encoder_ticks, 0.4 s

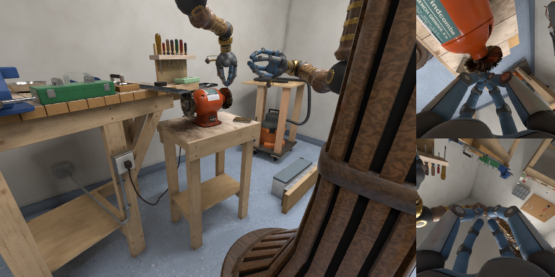R joints 60 -13 -15 109 98 -112 -149, 459 -218 1104, 38 92 14, -88 31 36, 21, tips 0 -20 179, 19 0 179, 0 20 179, -20 0 179. L joints -12 63 -76 56 59 -71 -98, 708 -300 981, 12 -21 -97, 96 28 6, 0, tips 0 9 178, 9 0 179, 0 -9 178, -9 0 178. Torso joints 529. Base. Camera -150 569 1123, 71 -59 -39, -64 -77 -1
2726,1897,1879,3291,3163,775,355,21,0,-20,179,19,0,179,0,20,179,-20,0,179,1916,2764,1178,2686,2716,1240,930,0,0,9,178,9,0,179,0,-9,178,-9,0,178,529,0,0,2048

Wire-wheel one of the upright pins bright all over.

2726,1897,1879,3290,3163,775,354,21,0,-20,179,19,0,179,0,20,179,-20,1,179,1910,2733,1241,2691,2659,1214,1431,0,3,-18,158,-36,-1,137,-1,31,143,35,0,137,530,0,0,2048
